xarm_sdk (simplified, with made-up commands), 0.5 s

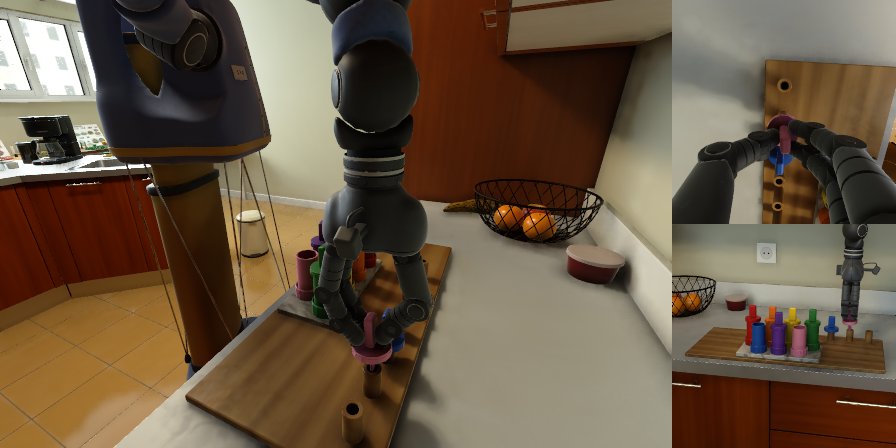R 608 -768 112, 1 -1 -100, -95 30 -2, 7, tips 0 -15 176, 15 14 178, -15 14 179. Base. Camera 617 -1074 365, -15 92 -37, 99 15 -2
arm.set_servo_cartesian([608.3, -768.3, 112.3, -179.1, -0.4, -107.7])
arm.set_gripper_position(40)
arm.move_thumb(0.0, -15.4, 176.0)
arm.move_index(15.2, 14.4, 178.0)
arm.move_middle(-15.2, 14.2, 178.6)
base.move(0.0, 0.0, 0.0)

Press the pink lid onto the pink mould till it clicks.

arm.set_servo_cartesian([563.2, -701.8, 193.4, -179.2, -0.4, -107.8])
arm.set_gripper_position(0)
arm.move_thumb(0.0, -10.9, 174.0)
arm.move_index(15.2, 10.9, 177.0)
arm.move_middle(-15.2, 9.2, 176.6)
